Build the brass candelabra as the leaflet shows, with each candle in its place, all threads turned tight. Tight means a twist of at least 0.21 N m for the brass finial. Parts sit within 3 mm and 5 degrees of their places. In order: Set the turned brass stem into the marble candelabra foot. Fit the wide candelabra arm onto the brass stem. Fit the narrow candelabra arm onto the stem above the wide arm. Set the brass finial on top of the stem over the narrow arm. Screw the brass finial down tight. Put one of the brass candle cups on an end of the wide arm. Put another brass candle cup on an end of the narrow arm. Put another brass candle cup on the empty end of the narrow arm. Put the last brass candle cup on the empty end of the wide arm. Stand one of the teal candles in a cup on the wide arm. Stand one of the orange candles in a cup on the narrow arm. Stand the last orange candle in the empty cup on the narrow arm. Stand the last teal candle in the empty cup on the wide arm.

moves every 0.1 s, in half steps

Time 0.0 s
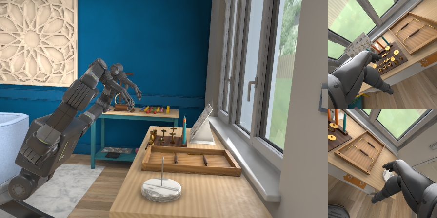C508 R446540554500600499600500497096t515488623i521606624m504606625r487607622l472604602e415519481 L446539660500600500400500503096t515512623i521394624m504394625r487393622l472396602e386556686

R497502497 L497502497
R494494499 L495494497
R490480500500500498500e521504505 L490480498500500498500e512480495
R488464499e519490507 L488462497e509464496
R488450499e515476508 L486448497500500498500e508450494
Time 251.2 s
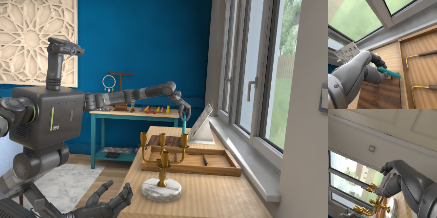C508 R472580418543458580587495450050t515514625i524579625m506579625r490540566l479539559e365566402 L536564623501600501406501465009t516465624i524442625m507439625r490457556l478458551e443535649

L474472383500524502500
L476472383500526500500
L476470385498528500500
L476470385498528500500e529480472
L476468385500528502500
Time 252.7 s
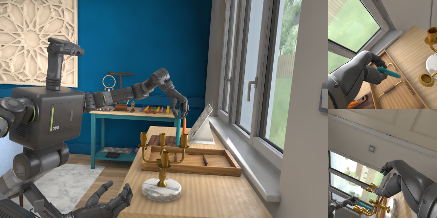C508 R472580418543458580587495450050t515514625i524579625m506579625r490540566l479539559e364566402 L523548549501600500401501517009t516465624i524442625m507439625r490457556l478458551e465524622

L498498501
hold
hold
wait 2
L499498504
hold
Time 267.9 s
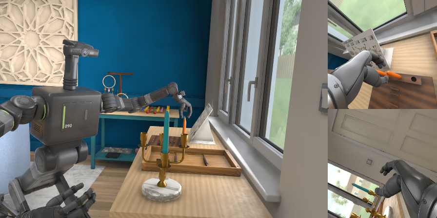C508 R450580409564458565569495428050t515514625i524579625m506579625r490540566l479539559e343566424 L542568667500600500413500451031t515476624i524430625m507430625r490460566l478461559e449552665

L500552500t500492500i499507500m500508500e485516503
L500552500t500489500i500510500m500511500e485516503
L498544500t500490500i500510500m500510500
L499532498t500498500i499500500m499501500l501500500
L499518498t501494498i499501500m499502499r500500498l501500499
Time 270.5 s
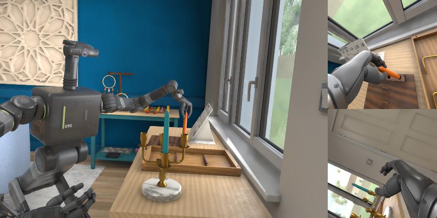C508 R450580409564458565569495428050t515514625i524579625m506579625r490540566l479539559e343566424 L540563644501600500408501461009t515464624i524439625m506441624r490458556l478458551e454551664

L487460388500520500500
L487462388500522500500
L487464388500522500500
L487462388500524502500
L487462388500526502500
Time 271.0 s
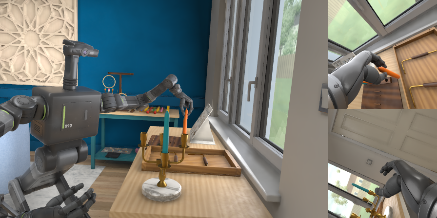C508 R450580409564458565569495428050t515514625i524579625m506579625r490540566l479539559e343566424 L538554616500600500402500479009t515464624i524439625m506441624r490458556l478458551e464545659

L487462388500528500500i498509497m500506498r500499500
L487462388500528500500
L486464388498528500500
L486462388498528500500
L487462390500530500500
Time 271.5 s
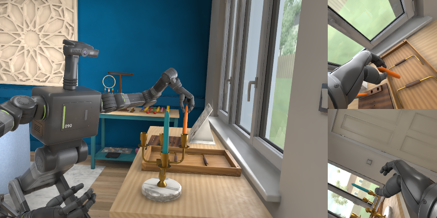C508 R451580409564458565569495428050t515514625i524579625m506579625r490540566l479539559e343566424 L535545588500600500400500503009t515464624i524439625m506441625r490457556l478458551e477536649

L487462390500530500500
L487462390498530500500e540456444
L485460390498528500500e542454436
L485458392500528500500e538454433
L485460390500528500500
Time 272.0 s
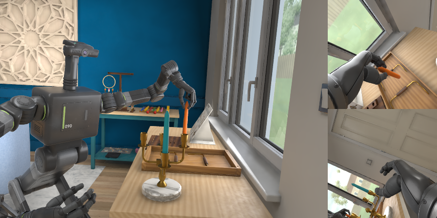C508 R451580409564458565569495428050t515514625i524579625m506579625r490540566l479539559e343566424 L533536561500600500404500528009t515465624i524439625m506441625r490457556l478458551e489525634

L485462390498528500500
L485462392498526500500
L485460392498524500500
L487460392500524500500e518458414
L487462392500522500500
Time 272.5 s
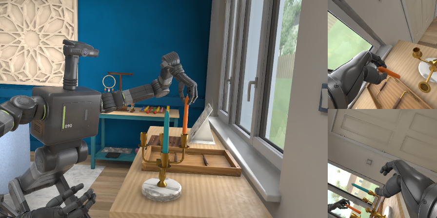C508 R451580409564458565569495428050t515514625i524579625m506579625r490540566l479539559e343566424 L530527533500600500413500549009t515465624i524439625m506441625r490457556l478458551e496515613

L485462392498520500500
L486464394498520500500
L487468398498518500500
L489472409498514500500
L489476423499512498500e490476428
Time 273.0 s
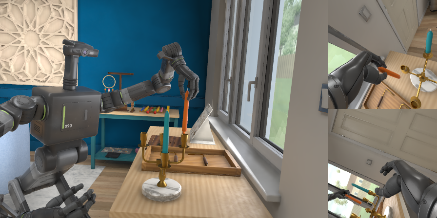C508 R450580408564458565569495428050t515514625i524579625m506579625r490540566l479539559e343566424 L527519506499600500422499562009t515465624i524439625m506441625r490457556l478458551e497508590

L492484440500510498500e489480444
L494490457
L496494472498504500500
L498500483t500488496
L500502492
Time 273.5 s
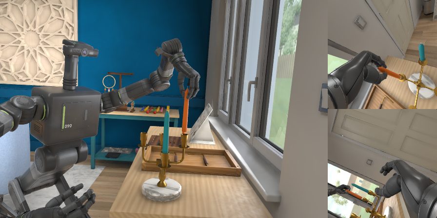C508 R450580408564458565569495428050t515514625i524579625m506579625r490540566l479539559e342566424 L526517495500600500425500566009t515465624i524439625m506441625r490457556l478458551e496505581

hold
hold
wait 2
L499498504
L499498506
L500498508
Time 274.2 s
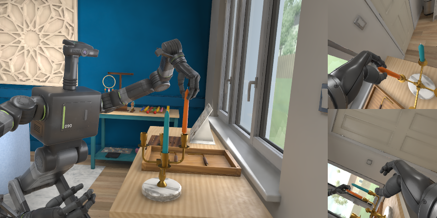C508 R450580408564458565569495428050t515514625i524579625m506579625r490540566l479539559e342566424 L526517495500600500425500566009t515465624i524439625m506441625r490457556l478458551e496505580

hold
hold
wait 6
L499498504
L496500507497500493500
L494504509496500489500
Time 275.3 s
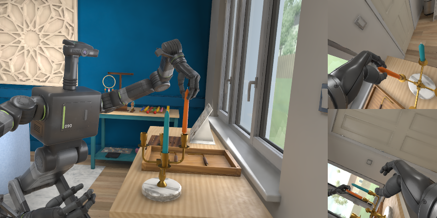C508 R450580408564458565569495428050t515514625i524579625m506579625r490540566l479539559e342566424 L526518495502600500425501566009t515465624i524439625m506441625r490457556l478458551e496506582

L494508509496500489500
L497510505
L499510504
L500510502
L500510502
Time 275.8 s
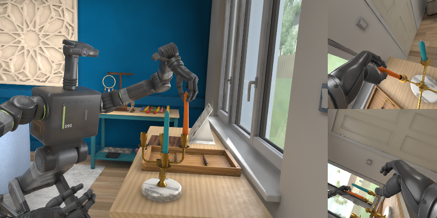C508 R450580408564458565569495428050t515514625i524579625m506579625r490540566l479539559e342566424 L526520496506600498425506566009t515465624i524439625m506441625r490457556l478458551e497507585

L500512502
L501496504
hold
L501498502
hold
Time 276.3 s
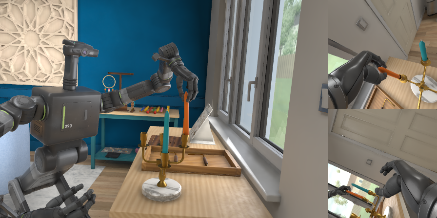C508 R450580408564458565569495428050t515514625i524579625m506579625r490540566l479539559e343566424 L526520496506600498425506566009t515465624i524440625m506441625r490457556l478458551e497507584

L497498503
hold
L501496502
L501490502
L500484502
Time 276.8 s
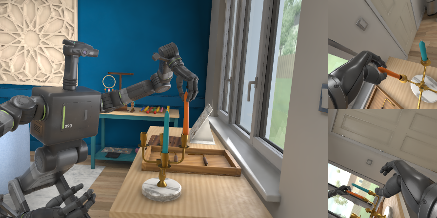C508 R450580408564458565569495428050t515514625i524579625m506579625r490540566l479539559e343566424 L526520496506600498425506566009t515465624i524440625m506441625r490457556l478458551e497507584

L497482503
L497486503
hold
hold
hold
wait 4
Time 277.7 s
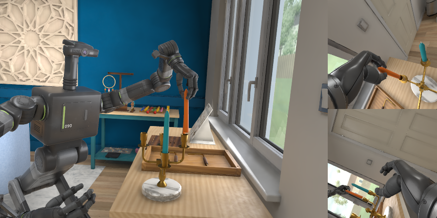C508 R450580408564458565569495428050t515514625i524579625m506579625r490540566l479539559e342566424 L525517496506600498425506566009t515465624i524440625m506441625r490457556l478458551e496506583

L501500504499500504500
L503504503500500510500
L503508503499500512500
L501510502500500508500t502488496i499509496
L500510502
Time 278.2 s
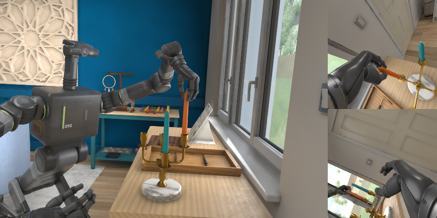C508 R450580408564458565569495428050t515514625i524579625m506579625r490540566l479539559e342566424 L526520496500600498425501566009t515465624i524440625m506441625r490457556l478458551e497507583

L499510504
L499510504
L499512504
L500498502
hold
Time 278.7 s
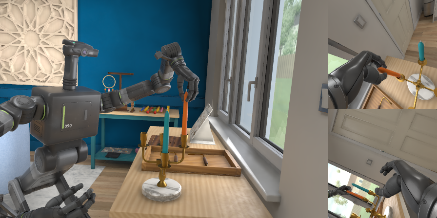C508 R450580409564458565569495428050t515514625i524579625m506579625r490540566l479539559e343566424 L526520496500600498425501566009t515465624i524440624m506442624r490457556l478458551e497508583

hold
hold
L499498504
hold
L501496502
